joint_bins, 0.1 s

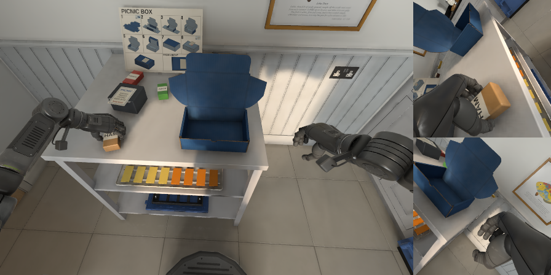R joints 23 73 -37 129 40 -49 41, 417 -262 1002, 20 7 -98, 93 30 21, 29, tips 15 25 124, 21 69 125, 4 69 125, -12 69 122, -27 72 109. L joints 36 46 -27 63 86 -69 -88, 528 393 880, 25 8 -97, -29 96 0, 51, tips 16 -12 125, 21 -77 126, 4 -77 125, -13 -77 122, -28 -90 109. Torso joints 388. Base. Head 3 51. Camera 67 4 1475, 63 3 -78, 5 -100 0

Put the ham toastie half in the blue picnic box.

128 128 128 128 128 128 128 78 128 128 128 128 128 128 128 128 128 128 128 128 128 128 128 128 128 128 128 128 128 128 96 128 128 128 128 128 128 128 128 128 128 128 128 128 128 128 128 128 128 128 128 128
